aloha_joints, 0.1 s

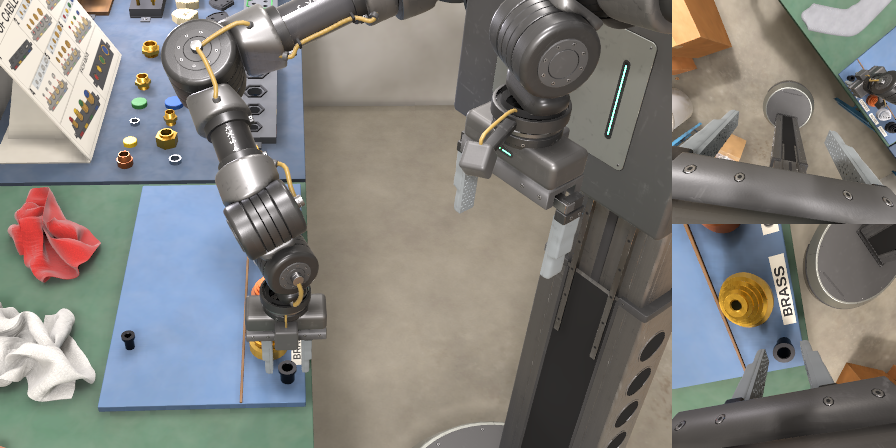R joints 75 20 -112 99 -65 -18 -69, 441 -149 49, 0 0 -100, -83 55 0, 41. L joints 133 23 -96 131 -70 36 -158, 363 136 465, 0 0 -100, 0 -100 0, 110. Torso joints 904. Camera 895 547 1020, -47 -60 -65, -80 60 2
[2.317, 0.410, -1.683, 2.293, -1.226, 0.631, -2.754, 1.00, 1.308, 0.340, -1.954, 1.722, -1.139, -0.312, -1.196, 0.38, 0.904]

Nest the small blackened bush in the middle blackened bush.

[2.317, 0.410, -1.683, 2.293, -1.227, 0.631, -2.754, 1.00, 1.305, 0.339, -1.955, 1.716, -1.136, -0.312, -1.201, 0.14, 0.904]
